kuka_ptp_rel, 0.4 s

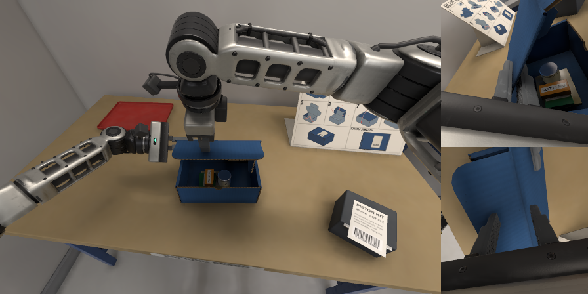R joints 91 10 -82 100 77 -97 0, 420 33 250, 26 0 -97, 97 -3 26, 44. L joints 41 42 -54 81 135 -52 -128, 494 80 151, 13 -97 -21, -78 3 -63, 8. Torso joints 472. Base. Head 0 46. Camera 120 0 527, 70 0 -72, 0 -100 0

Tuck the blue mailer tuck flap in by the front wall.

R: PTP_REL {A1 -3.22, A2 0.33, A3 -5.30, A4 3.01, A5 -7.93, A6 4.04, A7 3.19}
R: GRIP(57.8)
L: PTP_REL {A1 -2.23, A2 0.49, A3 1.12, A4 1.66, A5 0.00, A6 1.64, A7 -5.35}
L: GRIP(0.0)
